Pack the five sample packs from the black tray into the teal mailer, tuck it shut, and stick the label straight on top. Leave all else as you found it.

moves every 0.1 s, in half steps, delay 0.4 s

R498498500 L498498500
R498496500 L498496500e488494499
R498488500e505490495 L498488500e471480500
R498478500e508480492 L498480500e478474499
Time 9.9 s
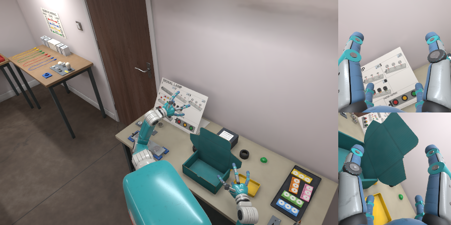C540 R564758424494506600600494507126t500427623i572500623m500572623r428500623e549815336 L505726531577506563561467428126t500573623i573500623m500427623r427500623e438789506

R500472498e506472491 L498472498e498476498
R500466498e504464491 L500466498e511474496
R500458500e504458491 L500458500e515468497
R498450500e508452494 L498450500e516460500
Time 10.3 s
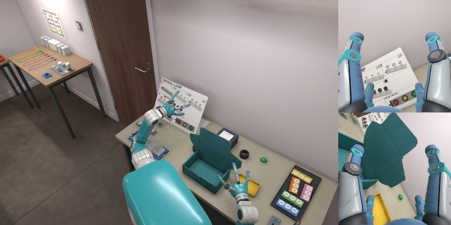C540 R564756424494506600600494507126t500427623i572500623m500572623r428500623e550814336 L505725531577506563561468428126t500573623i573500623m500427623r427500623e435787506

R498444500e511448496 L498442500e518454504
R498448500e509452496 L498446498e514456501
R500452500e505454495 L498452498e510460500
R500454498e503456495 L498456500e507464497
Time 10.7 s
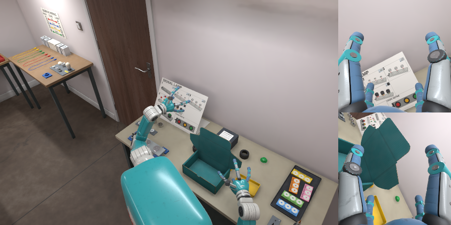C540 R564748424494506600600494507126t500427623i572500623m500572623r428500623e551807334 L505717531577507563561467428126t500573623i573500623m500427623r427500623e436781506

R498456498e501458494 L500456500e507464497
R498458500e499458494 L500458500e507464495
R500458500e499458494 L498458500e507464495
R500456500e501456494 L498454500e509462498
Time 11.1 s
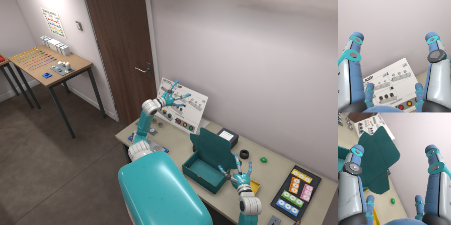C540 R564738424494506600600494507126t500427623i572500623m500572623r428500623e553796333 L504706531577506563561467428126t500573623i573500623m500427623r427500623e439771506

R498452500e503454495 L500450498e508458500
R498456500e501456494 L500456498e507462495
R498456500e501456496 L498456500e507464495
R498456500e499458496 L498456500e505464495
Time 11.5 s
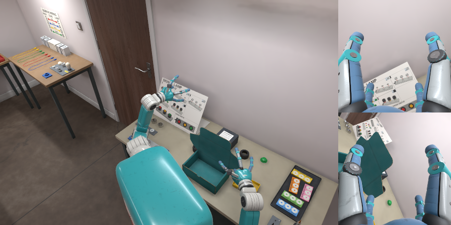C540 R564729424494506600600494507126t500427623i572500623m500572623r428500623e554786332 L504697531577507563562467428126t500573623i573500623m500427623r427500623e441763506

R500454498e501456496 L500454500e507460497
R500454498e503456497 L500454500e507460497
R500454500e501456494 L498456500e507462497
R498456500e501458494 L498458500e507464495
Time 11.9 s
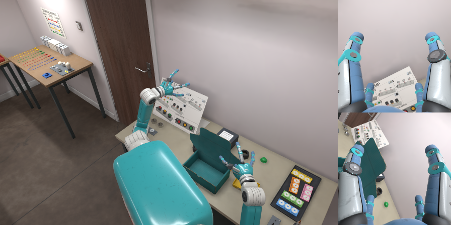C540 R564719424494506600600494507126t500427623i572500623m500572623r428500623e554776331 L505688531577506563561467428126t500573623i573500623m500427623r427500623e443754505

R498456500e501458496 L498454498e507462497
R498454500e501456496 L500454498e507460497
R500454500e503456497 L500454500e509460498
R500456498e503456495 L498454500e509462498
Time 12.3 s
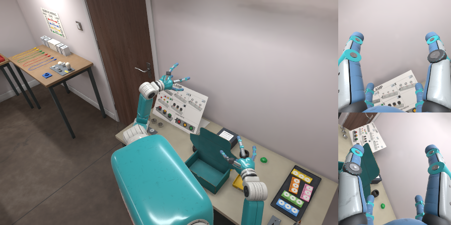C540 R564710424493506600600494507126t500427623i572500623m500572623r428500623e555766331 L505679531577507563562467428126t500573623i573500623m500427623r427500623e444745505

R498456498e503458495 L498456500e507462497
R498456500e501458496 L498456498e507462497
R498456500e501458496 L498456500e509462498
R500456500e503456497 L500456500e511462498
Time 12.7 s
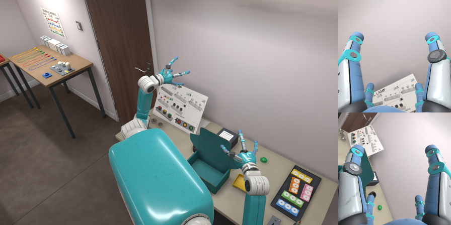C540 R564701424494506600600494507126t500427623i572500623m500572623r428500623e555757330 L505669531577507563562467428126t500573623i573500623m500427623r427500623e446736505

R500456500e503456495 L500456500e511462496
R498460500e500458492 L498460498e510466492
R498466500e496462489 L498466498e507474487
R498476498e498472491 L498476500e508482490
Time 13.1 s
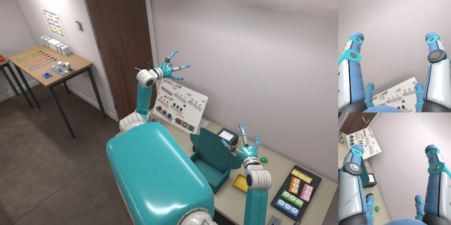C540 R564692424494506600600494507126t500427623i572500623m500572623r428500623e556747329 L505660531577507563562467428126t500573623i573500623m500427623r427500623e448727504

R498484498e501484494 L498484500e511490496
Re505494497 Le510498500
hold
hold
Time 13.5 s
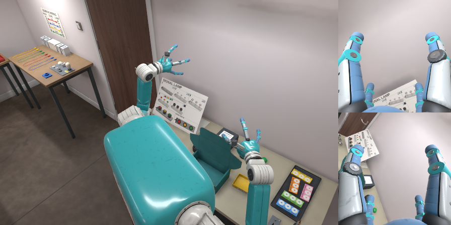C540 R564684424494506600600494507126t500427623i572500623m500572623r428500623e556738328 L505653531577507563562467428126t500573623i573500623m500427623r427500623e450720503

R498496500
hold
R505506497498504500500t500502500i498500500m500498500r502500500
R525538489486518499500t500504501i494500502m500494502r506500502
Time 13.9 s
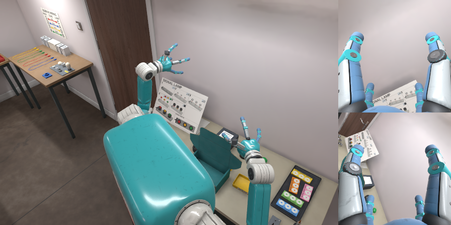C540 R564683424493506600600494507126t500427623i572500623m500572623r428500623e556736327 L505652531577507563562467428126t500573623i573500623m500427623r427500623e452719502

R546574479476532499500t500504500i497500500m500497500r503500500
R559594472470542497500t500504499i496500499m500496499r504500499
R566604472466546496500t500503499i498500499m500498499r502500499
R568606472464548498500t500503499i497500499m500497499r503500499
R567606474464548498500t500503500i496500500m500496500r504500500
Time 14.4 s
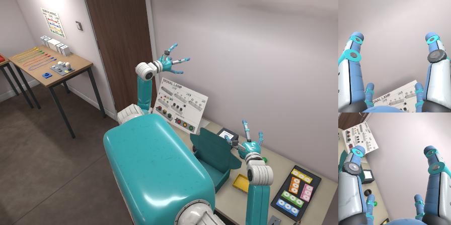C540 R568689423502513599600494498126t500430624i569500624m500569624r431500624e555737325 L505652532577507563562467428126t500573623i573500623m500427623r427500623e452718503

R570608473464548498500t500504500i495500500m500495500r505500500
R568606472466546496500i495500500m500495500r505500500
R568606472466546496500t500503500i495500500m500495500r505500500e474508517
R567606474464548496500t500507500i495500500m500495500r505500500e482504527
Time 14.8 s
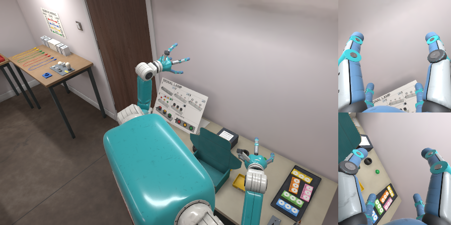C540 R584713417535536586594488467117t500435623i565500623m500565623r435500623e548741320 L505652531577507563562467428126t500573623i573500623m500427623r427500623e452718503

R572606473464548496500t500508500i495500500m500495500r505500500e490500537
R571606475466546496500t500507500i495500500m500495500r505500500e498494545
R571608475466548496500t500506500i495500500m500495500r505500500e509488553
R567600476468546497500i495500500m500495500r505500500e519480560
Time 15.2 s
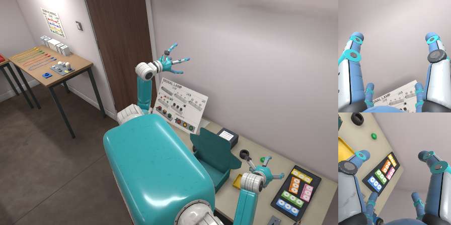C540 R600737411562554557577474442107t500439623i559500623m500559623r441500623e540744322 L505652531577507563562467428126t500573623i573500623m500427623r427500623e452718503

R558588478472540498500t500506500i495500500m500495500r505500500e526476559
R545566481478530497500t500500501i495500500m500495500r505500500
R525534489488516499500t500501500i495500500m500495500r505500500
Rt500501500i497500500m500497500r503500500
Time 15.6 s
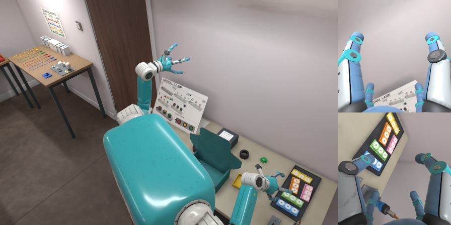C540 R616761405577562517553455428092t500448623i553500623m500553623r447500623e540743331 L505652531577507563562467428126t500573623i573500623m500427623r427500623e452718503

R498498500
Rt500499500i497500500m500497500r503500500
R498498498500500500500t500502500i499500500m500499500r501500500
Rt500504500i493500500m500493500r507500500
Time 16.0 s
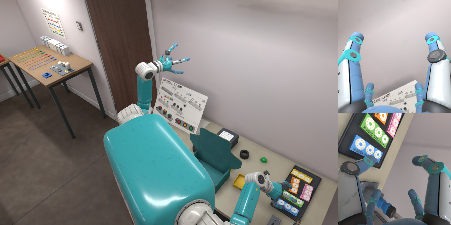C540 R624773402579561495539444427084t500451623i548500623m500548623r452500623e545738342 L505652532577507563562467428126t500573623i573500623m500427623r427500623e452718503

Rt500502500i501500500m500501500r499500500 B500500501
L496498499 B500500502
R498498498 L494498501 B500500504
R499498496 L492498500 B501500506
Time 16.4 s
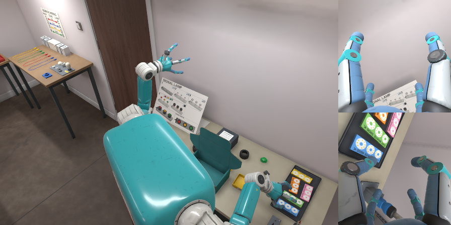C540 R624773402579562495539444427080t500452623i546500623m500546623r454500623e545738342 L505652531577507563562467428126t500573623i573500623m500427623r427500623e452718503

R499496496 L490496500500498500500 B501500507
R497496493500502500500 L490496500 B501500507
R496496491 L490496500 B501501508
R498496489500502500500 B500501508
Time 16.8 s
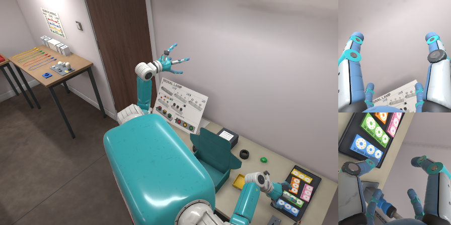C540 R624773402579562495539444427079t500454623i546500623m500546623r454500623e545738342 L504652532577507564562467429126t500573623i573500623m500427623r427500623e451719502

R499496487500504500500 L496498501 B500501509
R498496483 L494496499 B501502509
R498496483500502500500 L494496501 B502502510
R500498482500504500500 L494498501500498500500 B501502510
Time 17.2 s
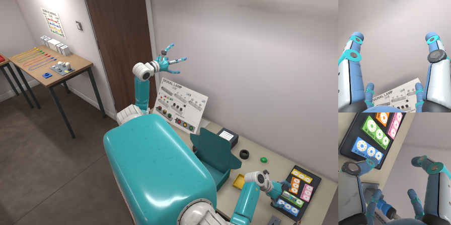C540 R623773404579562496540444427080t500454623i547500623m500547623r453500623e545739342 L500652532575507566564467430126t500573623i573500623m500427623r427500623e449719502

R500498482 L494498501 B501503511
R499496479500504498500 B501503512
R499496477500504498500 L494496501 B501504512
R499498475500506500500 L494498501 B502504513
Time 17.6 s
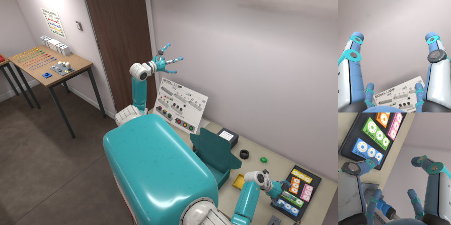C540 R623773404578562496540445427080t500454623i547500623m500547623r453500623e546740342 L495652533573507568566467432126t500573623i573500623m500427623r427500623e446718501

R499496475 L494498501 B502505513
R499496475500504500500 L496498501 B501505512
R498498471500506500500 L496498501 B501506514
R496496470500506500500 L492496500 B501506516
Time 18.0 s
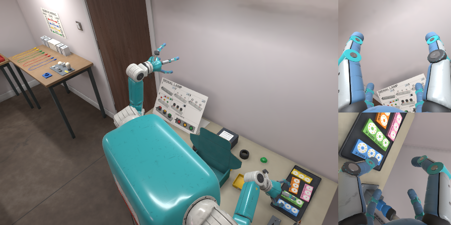C540 R623773405579561497540444427080t500454623i547500623m500547623r453500623e547741342 L489652534570507571569467435126t500573623i573500623m500427623r427500623e441718500

R498496471500506500500 L491498502500498500500 B501507515
R501498469500506500500 L493498503 B501508516
R499498467500506500500e500504480 L494498501 B500508517
R499496467498506500500 L494496501 B500509517
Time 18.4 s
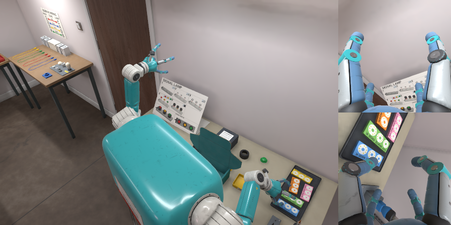C540 R623773406579562497541445427080t500454623i547500623m500547623r453500623e548742342 L483652535567507574572467438126t500573623i573500623m500427623r427500623e437719498

R497496467500506498500 L490496498 B501510520
R500496465500508498500 L490498500 B501510519
R500498463500508500500 L495498503 B500511517
R501498461500508500500 B500512519
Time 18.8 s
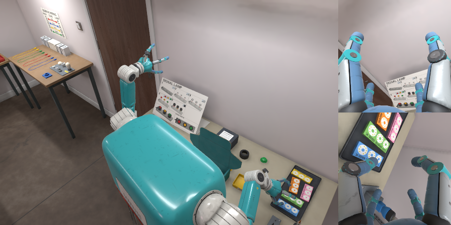C540 R624773406578562497541445428080t500454623i547500623m500547623r453500623e550743341 L475652535563507578575468442126t500573623i573500623m500427623r427500623e432719496

R499496461500508500500 L494496499502498500500 B501512522
R499496461500508500500 L488498499 B501513521
R501498459500508500500 L493498503 B501514519
R502498455500508500500 L499498504 B501514522
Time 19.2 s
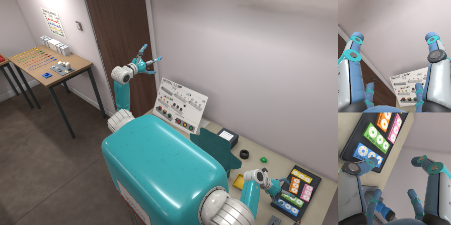C540 R623773407579562498541444428080t500454623i547500623m500547623r453500623e552745341 L466652536558507581578467447126t500573623i573500623m500427623r427500623e426719492

R501498457500508500500 L496498501 B501515522
R501498457500510500500 B501516523
R500496455498510500500e496504472 L492496498 B501517522
R500496453498508500500 L496498501 B502517523
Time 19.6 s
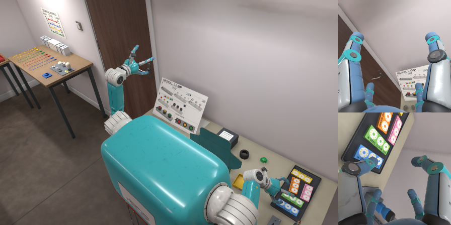C540 R623773408579562499542445428080t500454623i547500623m500547623r453500623e554746341 L455652535551507585582468453126t500573623i573500623m500427623r427500623e419719488

R500498455500508500500 L496498501 B502518524
R502498455500510500500 L496498501 B502519522
R501498449500510500500 L496498501 B503519524
R501496451500510498500 L494496499500498498500 B503520524
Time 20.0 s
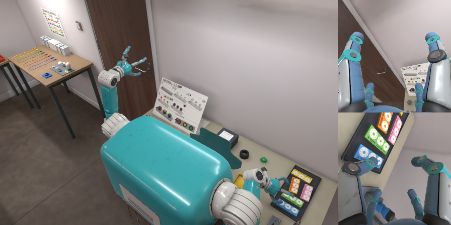C540 R623773408579562498542444429080t500454623i547500623m500547623r453500623e556747340 L445652533546507589585468459126t500573623i573500623m500427623r427500623e413719484

R503498451500510498500 L497498503 B503521521
R503498449500510500500 L500498502500500500500 B503521525
R501496451500510500500e494500470 L494498499 B504522525
R500496453500510500500e495498468 L492498498 B504523526
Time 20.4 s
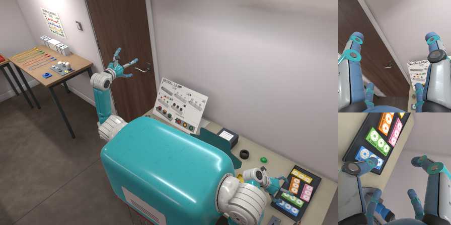C540 R623773408579562499543445429080t500454623i547500623m500547623r453500623e558748340 L433652530538506592588468466126t500573623i573500623m500427623r427500623e405719478

R501498451500510500500 L494498501 B505524525
R501498449500510500500 L498498502 B505524525
R502498447500510500500 L498498502 B506525523
R502498443500510500500 L500498502 B506525525
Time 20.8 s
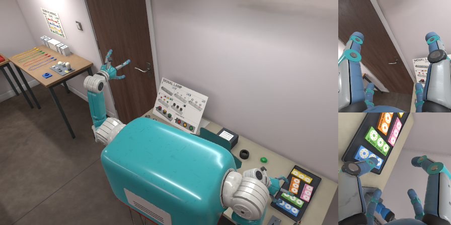C540 R622773408579561499543444429080t500454623i547500623m500547623r453500623e560748339 L423652526531506595590468472126t500573623i573500623m500427623r427500623e400719473

R502498447500510500500 L496498499 B507526524
R501498449498510500500 B507526526
R503496451500510500500e493494468 L494498499 B507527524
R504498446500510500500e494492464 L502498502 B507527523
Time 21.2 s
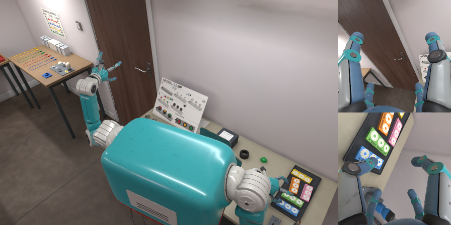C540 R622773409579562500543445429080t500454623i547500623m500547623r453500623e562747339 L412652522523506597592468480126t500573623i573500623m500427623r427500623e393719466

R504498446500510500500e490492463 L500496500 B508528525
R504498448500510500500e487492466 L500496502 B508528522
R504498446500512500500e486492464 L501498506 B508529517
R503498439500512500500e484490462 L508498508500502500500 B507529517
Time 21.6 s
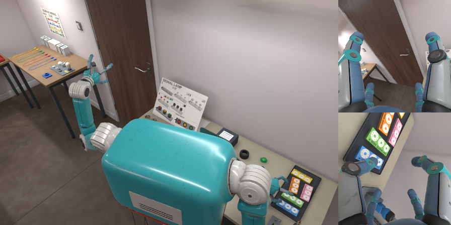C540 R622773409579562500543445429080t500454623i547500623m500547623r453500623e564746338 L401652517516506598594468487126t500573623i573500623m500427623r427500623e388719459

R505498442500512500500e486488462 B507529518
R504498448500510500500 L498496498 B507530520
R500496453500508500500 L495498497 B507530519
R503496451498510498500 L497500503 B506531517
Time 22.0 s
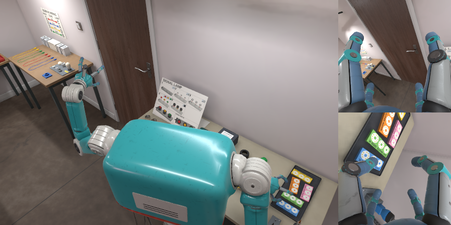C540 R622773409579562500543445429080t500454623i547500623m500547623r453500623e566744338 L392652512508507599594468495126t500573623i573500623m500427623r427500623e383719452

R503498449498510498500 L501498504 B506531517
R503498449500510500500 L500496498 B506531520
R502498453500508500500 L495498495 B506532517
R502498453500510500500e491484467 L497500503 B506532517
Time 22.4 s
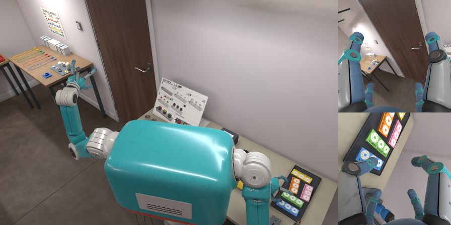C540 R622773409579562500543445429080t500454623i547500623m500547623r453500623e568742337 L384652506501506600595468501126t500573623i573500623m500427623r427500623e379719446

R502498455500510500500 B505532517
R504498454500508500500 B505533515
R503498451500508500500 L502496498 B505533518
R502498455500508500500 L497496495 B505533516
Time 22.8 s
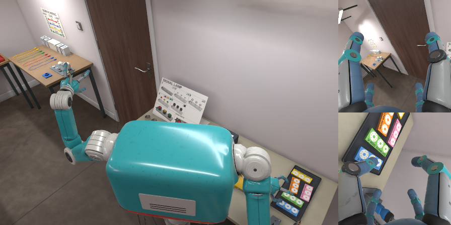C540 R623773409579561499543444429080t500454623i547500623m500547623r453500623e568739337 L377651501495506600594468506126t500573623i573500623m500427623r427500623e376719440

R503498458500508500500 L499498504 B505534514
R503498458500508500500 B505534515
R503498458500508500500 L502498502500502500500 B505534512
R504498456500510500500e491480475 L503498503 B504534511
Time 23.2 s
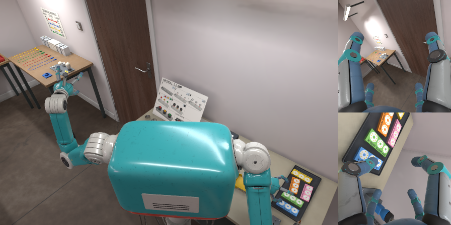C540 R623773408579561499543444429080t500454623i547500623m500547623r453500623e570735337 L369651494488506599594468513126t500573623i573500623m500427623r427500623e373719434

R503496458500510500500 L503498505 B504534511
R502496462500506500500 L500498500 B503535515
R501498467500506500500 L497498495 B503535513
R501498467500506500500 B503535515
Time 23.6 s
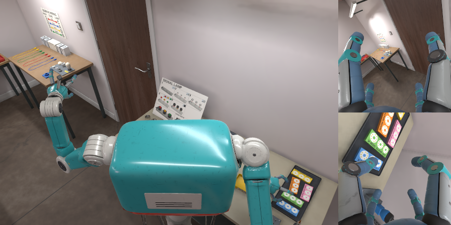C540 R623773409579562499543445429080t500454623i547500623m500547623r453500623e570731338 L364651489483506598593468518126t500573623i573500623m500427623r427500623e371719428

R501498469500506500500 L497498497 B504535514
R503498470500506500500 L500498502 B503535512
R504498466500506500500 L503498505 B503535507
R504498462500506500500 L505498505500502500500 B502535510
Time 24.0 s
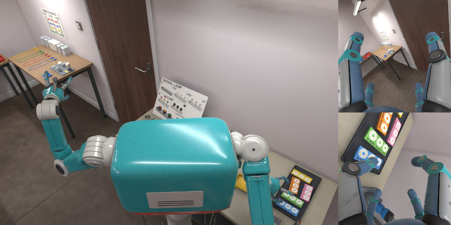C540 R623773408579562499542445428080t500454623i547500623m500547623r453500623e570727338 L359651484478506597592468523126t500573623i573500623m500427623r427500623e370719424

R503498470500506500500 B502536509
R501498476500506500500 L500498500500500500500 B502536512
R500498480 L497498497 B502536511
R501498478500504500500 L500498500 B502536509
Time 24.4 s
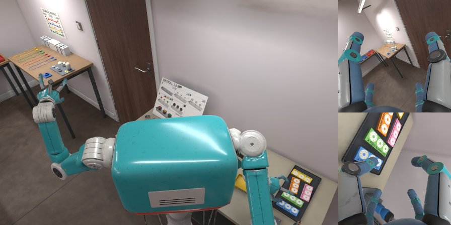C540 R623773408579562499542445428080t500454623i547500623m500547623r453500623e570723339 L355652480474507596591468527126t500573623i573500623m500427623r427500623e368719419

R503498476500504500500e499488487 L502496500 B502536509
R503498476500504500500e498488489 L502496500 B501536508
R501498478500504500500e496488491 L502498502 B501536507
R500498482500504500500 L500498500 B501536509
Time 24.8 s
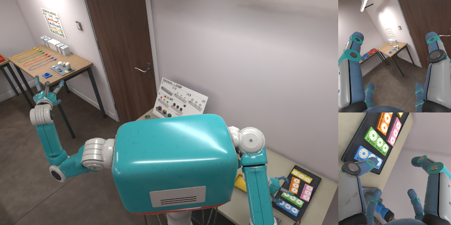C540 R623773408579562498542444428080t500454623i547500623m500547623r453500623e570721339 L352652476471507596590468529126t500573623i573500623m500427623r427500623e367719416

R501498486 L498498500 B501537507
R501498486500502500500 L500498502 B501537507
R501498488 L502498500 B501537507
R501498486500504500500 L502498500500502500500 B500537504
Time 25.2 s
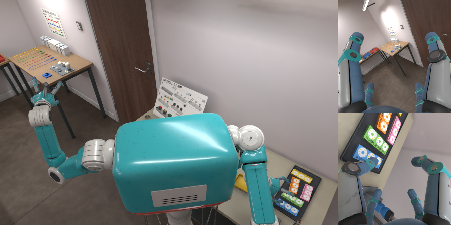C540 R623773407579562498542445428080t500454623i547500623m500547623r453500623e570718340 L351652474469507595589468532126t500573623i573500623m500427623r427500623e367719414

R500498484 L503496503 B500537503
R499498487500502500500 L503496503 B500537504
R499498496
R501498496500502500500 L501498504 B500537502
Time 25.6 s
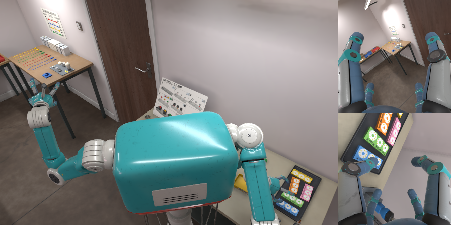C540 R623773407579562498542444428080t500454623i547500623m500547623r453500623e570716340 L349652472467507594589468533126t500573623i573500623m500427623r427500623e366719412

R501498494 L502498502
L502498502
R501498496 L502498502500502500500
hold
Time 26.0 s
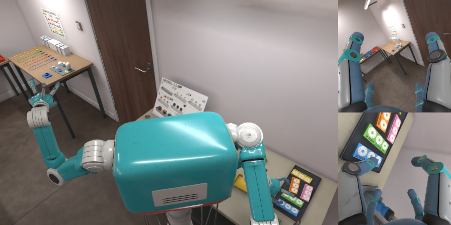C540 R623773406579562497541444428080t500454623i547500623m500547623r453500623e569715340 L349652473468507594589468533126t500573623i573500623m500427623r427500623e366719412

hold
R512510494503522507500t500502500i498500500m500498500r502500500 L518528537483516519500t500498500i498500500m500502500r502500500 B500500500
R523524489506544512500t500503500i495500500m500495500r505500500 L537558574469534536500t500491500i491500500m500509500r509500500
R525528489505554513500t500507499i489500499m500489499r511500499e498560553 L548574587466544544500t500492501i496500501m500504501r504500501
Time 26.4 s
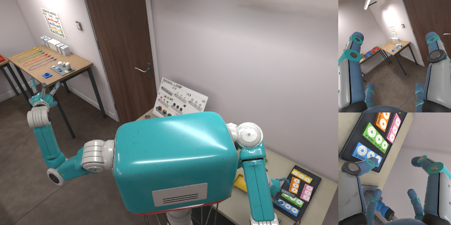C540 R623773406579562497541444427080t500454623i547500623m500547623r453500623e569715340 L349652473468507594589468533126t500573623i573500623m500427623r427500623e366719412

R527526488505554515500t500502500i497500500m500497500r503500500e510556556 L555578584469548546500t500495501i492500502m500508502r508500502
R528528486505554515500i501500500m500501500r499500500e512552558 L561584575473550545500t500497500i495500500m500505500r505500500
R526526485505552513500e512546556 L561582565479548540500t500492499i491500499m500509499r509500499
R514516493504532509500 L538552539488530526500t500492499i492500498m500508498r508500498
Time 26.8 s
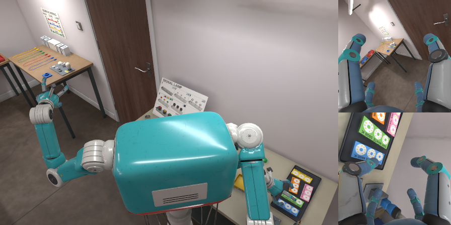C540 R626777404573566482528448419075t500456623i544500623m500544623r456500623e568720344 L355660484482517597597488520120t500567624i567500624m500433624r433500624e366719411

R505504497 L513516513496512509500t500496500i502500499m500498499r498500499
L500498498t500498501i494500501m500506501r506500501
Lt500503500i497500500m500503500r503500500
Lt500499500
